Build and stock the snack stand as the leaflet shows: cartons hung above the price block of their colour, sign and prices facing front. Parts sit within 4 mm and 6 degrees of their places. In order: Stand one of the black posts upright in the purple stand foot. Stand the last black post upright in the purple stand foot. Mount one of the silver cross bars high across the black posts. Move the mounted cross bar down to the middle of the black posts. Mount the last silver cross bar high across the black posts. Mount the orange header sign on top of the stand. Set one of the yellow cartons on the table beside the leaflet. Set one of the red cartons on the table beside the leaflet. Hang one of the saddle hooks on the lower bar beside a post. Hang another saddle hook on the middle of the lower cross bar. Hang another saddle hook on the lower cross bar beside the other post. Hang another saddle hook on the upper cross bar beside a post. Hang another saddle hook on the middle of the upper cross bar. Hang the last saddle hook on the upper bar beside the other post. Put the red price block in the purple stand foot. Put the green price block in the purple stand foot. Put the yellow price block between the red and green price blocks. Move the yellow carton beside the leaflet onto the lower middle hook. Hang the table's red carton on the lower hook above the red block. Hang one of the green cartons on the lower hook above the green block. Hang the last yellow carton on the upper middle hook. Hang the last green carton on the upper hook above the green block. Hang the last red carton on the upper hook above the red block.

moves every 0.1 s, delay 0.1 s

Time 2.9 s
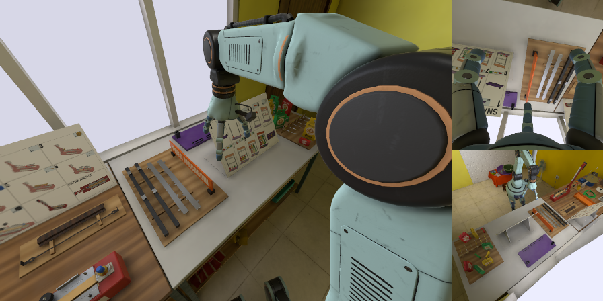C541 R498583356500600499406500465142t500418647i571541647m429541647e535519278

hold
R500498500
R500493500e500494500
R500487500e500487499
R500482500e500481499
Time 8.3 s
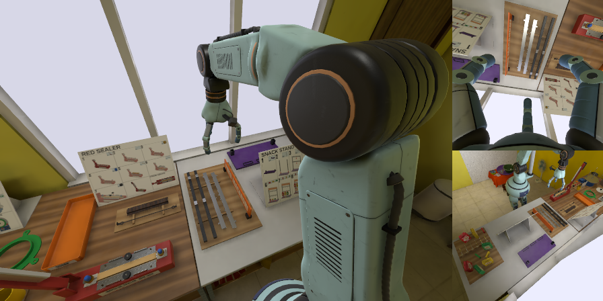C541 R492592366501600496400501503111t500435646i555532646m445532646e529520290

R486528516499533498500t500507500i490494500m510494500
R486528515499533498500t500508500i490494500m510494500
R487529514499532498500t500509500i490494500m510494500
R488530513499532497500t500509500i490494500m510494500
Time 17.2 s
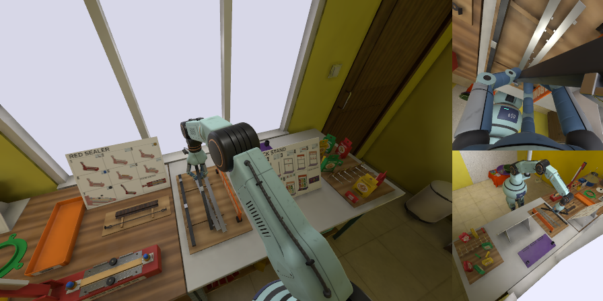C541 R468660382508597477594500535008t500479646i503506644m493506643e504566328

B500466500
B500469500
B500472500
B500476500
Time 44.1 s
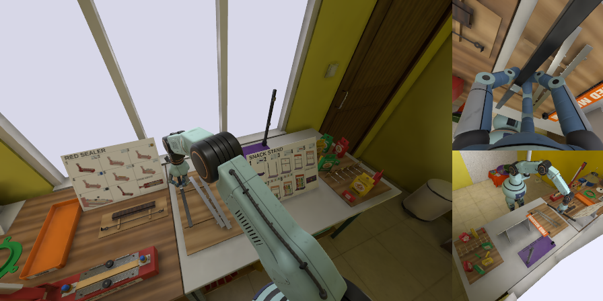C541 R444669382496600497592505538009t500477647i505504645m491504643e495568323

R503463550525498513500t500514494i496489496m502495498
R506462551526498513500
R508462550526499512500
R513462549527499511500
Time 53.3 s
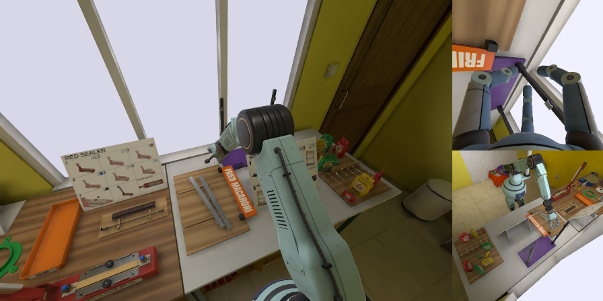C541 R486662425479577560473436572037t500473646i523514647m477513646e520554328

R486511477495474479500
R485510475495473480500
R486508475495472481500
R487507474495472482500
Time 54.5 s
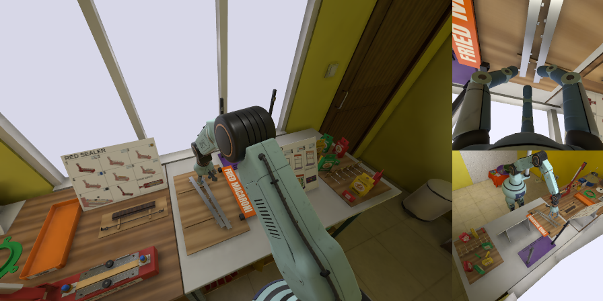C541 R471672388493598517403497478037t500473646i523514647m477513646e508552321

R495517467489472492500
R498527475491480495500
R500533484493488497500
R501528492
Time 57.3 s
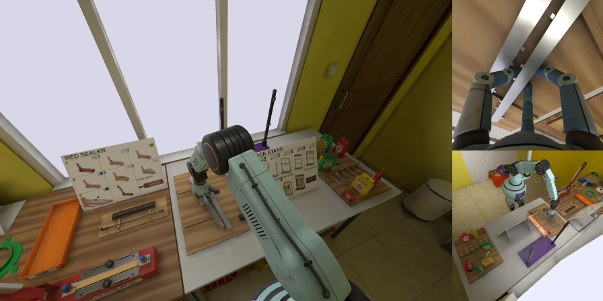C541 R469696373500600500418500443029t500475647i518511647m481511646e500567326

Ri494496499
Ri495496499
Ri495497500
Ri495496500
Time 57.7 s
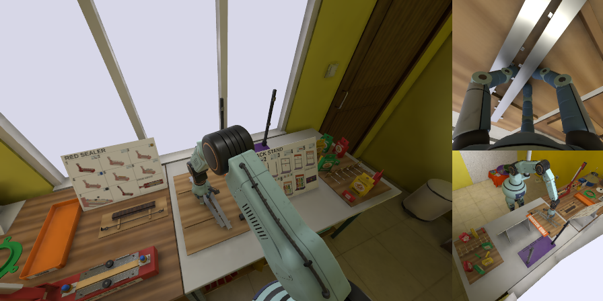C541 R469696373500600500418500443028t500473647i513509647m480511646e500567326

Ri495496499
Ri494495499
Ri494495499
Ri494495499
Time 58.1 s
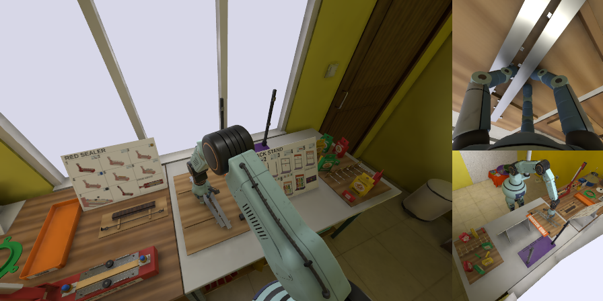C541 R469696373500600499418500443026t500472647i510507648m480512646e500567326

Ri497497498m501499500
Rt500506498i493494495m506497498
Rt500510497i488492492m510494496
Rt500512496i487491491m511493494
hold
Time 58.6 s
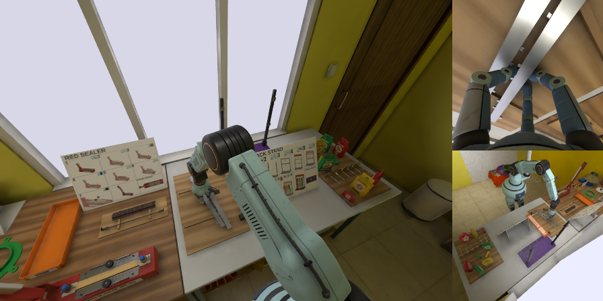C541 R469696373501600499418500443019t500473647i506506646m485509645e500567326

Rt500511496i492490494m505497498
Rt500512496i494490495m503498499
hold
hold
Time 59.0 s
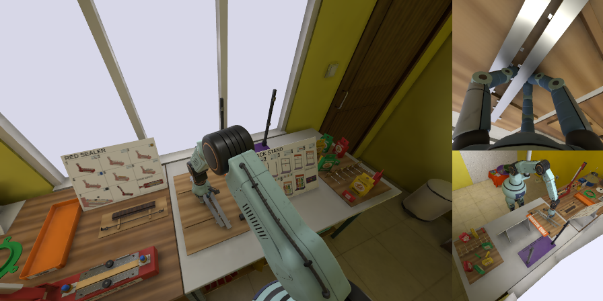C541 R469696373500600500418500443015t500474647i502507645m489507643e500567326

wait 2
Rt500511496i494488494m503496498
hold
R500498500
R500495500
R500489500
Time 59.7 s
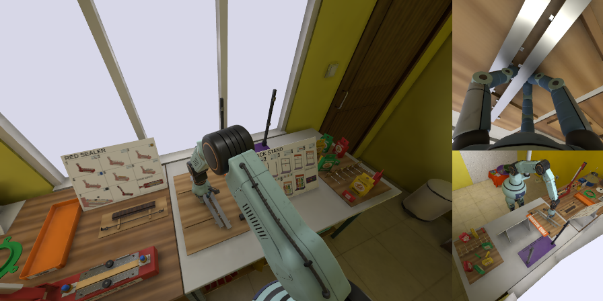C541 R469695373500600500418500443015t500474647i502506645m488507643e500567326

R500484500i496488495
R500482500
R500483500
R500487500
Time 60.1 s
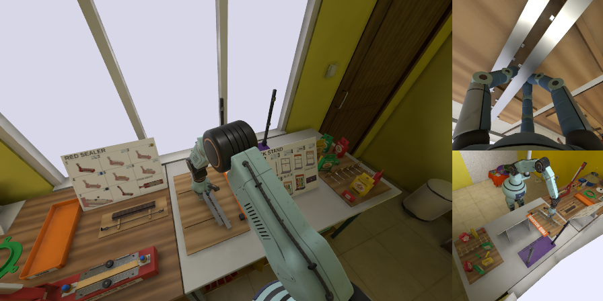C541 R469689373500600500418500443015t500473647i502506645m488506643e501563324

R500492500
R500496500
hold
Ri496487495m503498499
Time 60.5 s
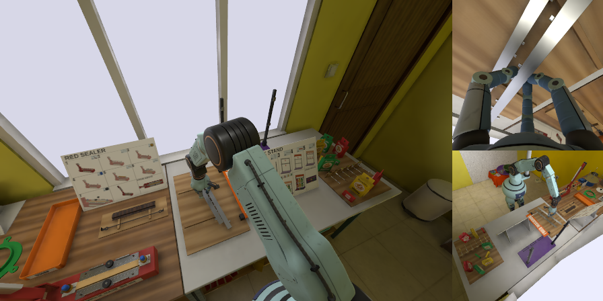C541 R469686373500600500418500443015t500473647i502506645m488506643e502560323

hold
hold
R500495500
R500488503502500501500
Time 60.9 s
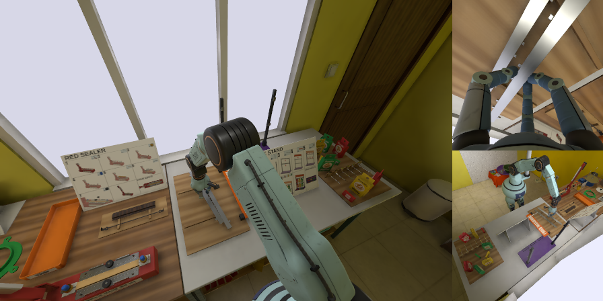C541 R469686373500600499418500443015t500473647i502506645m488507644e502560323

R503473513506497502500
R507460523510493503500
R514456535516487503500t500512495i497486494m502497499
R522460543520483502500
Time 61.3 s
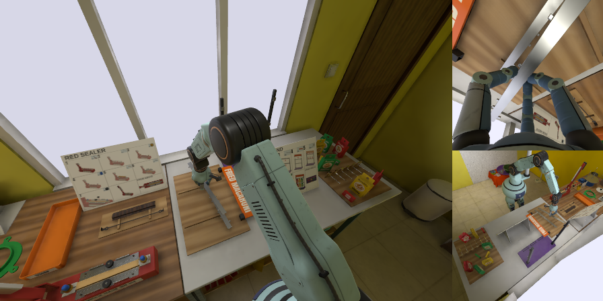C541 R471673381496599511422504437015t500473647i502506645m488507644e506553320

R526462548523481502500
R528465548524481501500
R529466548526481499500
R529466547527482498500
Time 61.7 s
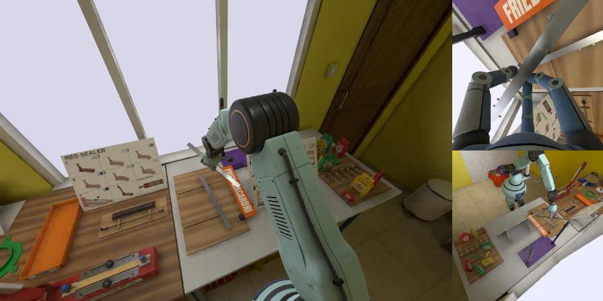C541 R482657402487590541442526423015t500473647i503505645m489506644e516543317

R526470540523485497500
R523475533519488497500
R522477530518490498500
R528472534522489497500
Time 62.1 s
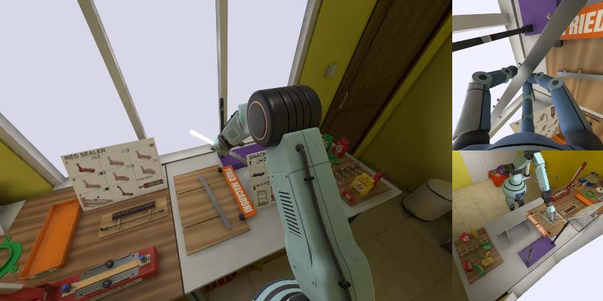C541 R492644418479574564460553425014t500473647i503505645m489506644e524539317

R535467539526489495500t500513495i497487495m501498499
R540464540529489493500
R542463538529490493500
R544463535529492492500
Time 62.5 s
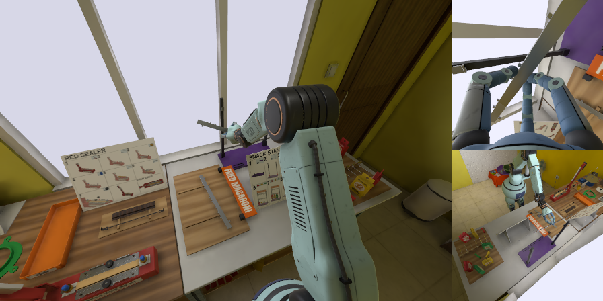C541 R507629435471548583477581446015t500473647i503505645m489506644e533540320

R546465532529494492500
R548466531530495492500
R549467529529496491500
R543466530529497492500
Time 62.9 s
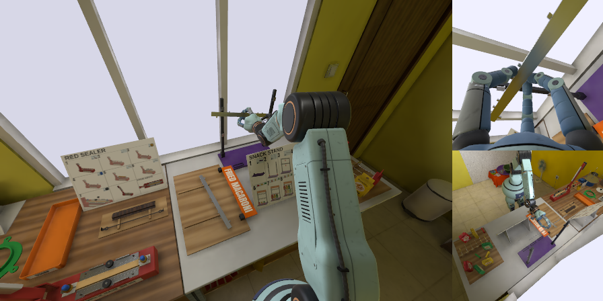C541 R526613450466514593492598483015t500473647i503505645m489506644e544545326

R531466531527497493500
R515475530519498495500
R501486525510499498500m500497499
R495493518
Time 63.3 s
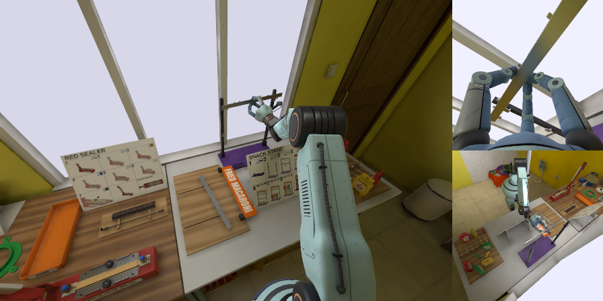C541 R537600462462487592502599515015t500473647i503506645m488506644e552556333

R495497510
R497499504
hold
hold
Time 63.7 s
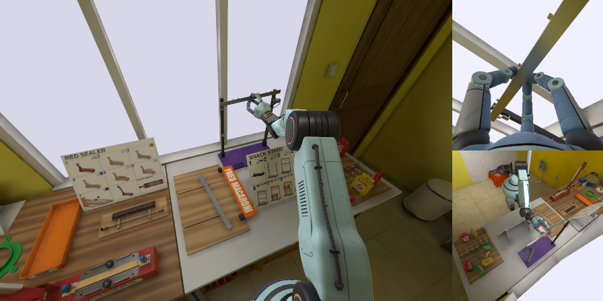C541 R536599466462485591502599517015t500473647i503505645m488506643e552560336

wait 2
R499500501
R499501503501500501500
R498502505
R498502505500500501500
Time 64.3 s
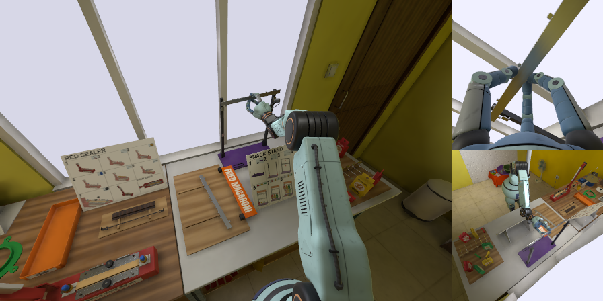C541 R535599467462485591501599517015t500473647i503505645m488506643e552561337

R498501505500500502500
R499502505
R499502505501501501500
R498502505
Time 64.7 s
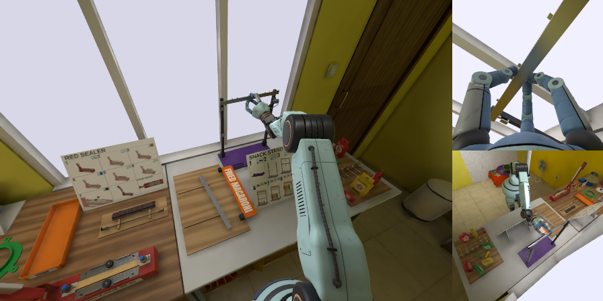C541 R535600469463484591499598517015t500473647i503506645m488506643e551564338

R498503504502500500500
R498503503
R499505502
R500506501499500500500
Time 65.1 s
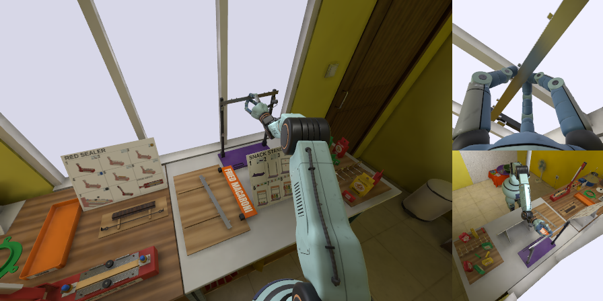C541 R534601471463482591499598519015t500473647i503505645m488506643e551567339

R500505500498500500500
R500504500496500499500
R500504500495500498500
R500505500493500497500
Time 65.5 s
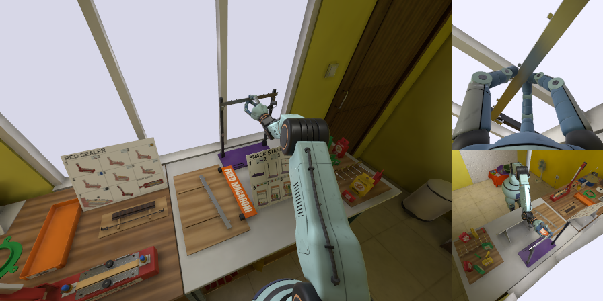C541 R534603471463485592500599516015t500473647i503506645m488506643e551567340

R500505499493500497500m499497500
R501504498495501498500
R500503497497501499500
R498502496
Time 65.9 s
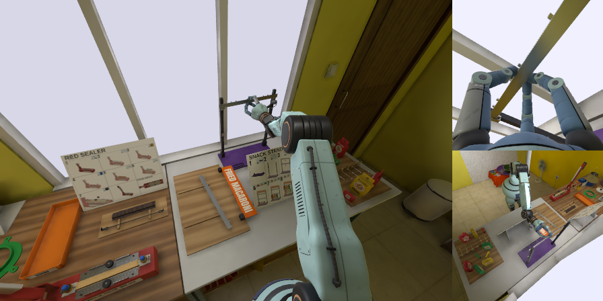C541 R534606471463494593503600508015t500473647i503505645m488506644e551565338

R498503497
R499503499499499501500
R500503500
R501503501499500501500
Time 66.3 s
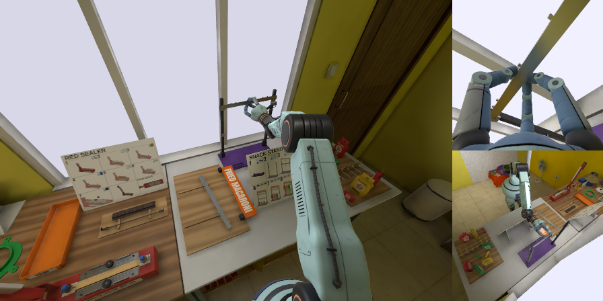C541 R533607470463496593503600506015t500473647i502505645m487506644e550564338

hold
R501501500500500501500
hold
hold
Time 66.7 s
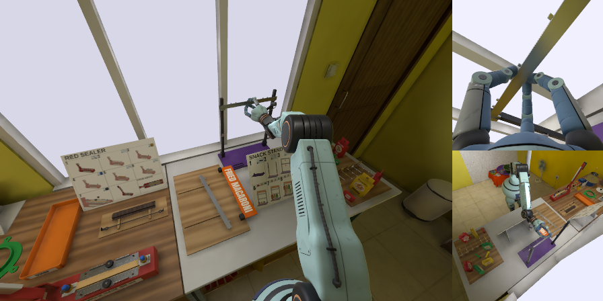C541 R534608470463496593502600505015t500473647i502505645m487506644e551564338

Ri496490496m500498499
Rt500506498i498495498m500499500
Rt500499500i501500500m499500500
Rt500497500i502501500m498501500
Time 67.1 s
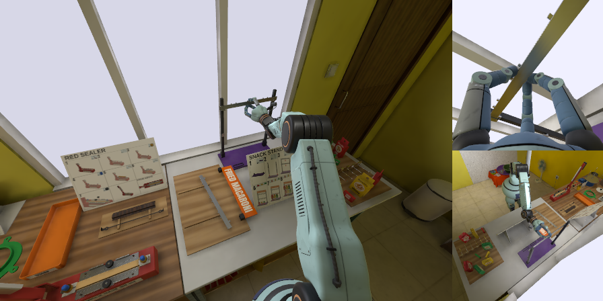C541 R534608470463496593501600505016t500473647i502506645m487507644e551564338

Ri502500500
Ri502500500
Rm499500500
Rt500503500
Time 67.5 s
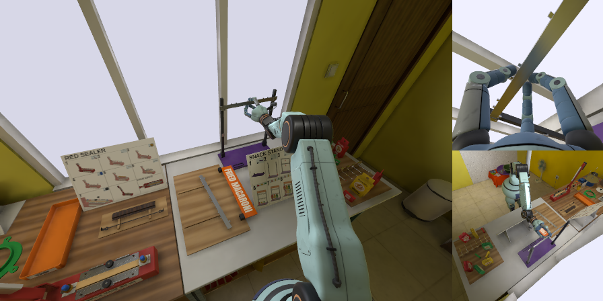C541 R534608470463496593501600505020t500470647i504508646m486507644e551564338

Rt500506500
Rt500506500i501499500
Rt500505499
R501500498t500505499i501498499
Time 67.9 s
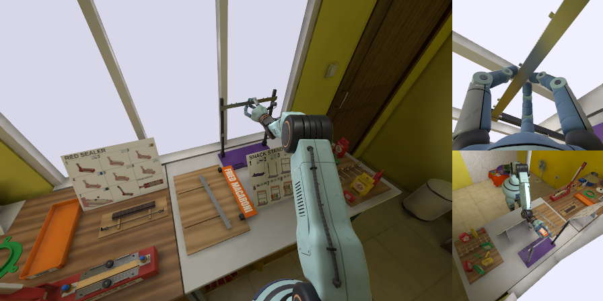C541 R534608470463496593501600505019t500473648i505508646m485508644e551564338

R502501494t500506499m499499500
R506504487499501501500
R512508479496502502500t500507498i500497499
R517517479490504506500t500509497i500497500
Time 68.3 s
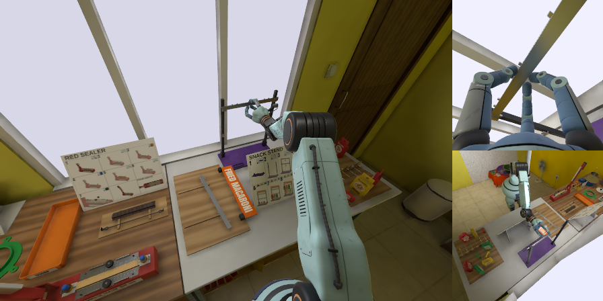C541 R536608466464496593500600504020t500472648i506507645m485507644e551562337

R519525487484507513500t500504499i504502501m499501501
R516530497480510518500t500498501i513507502m497503502
R512530505480512521500t500497501m497504502
R509529508481513523500i510504501m497503501
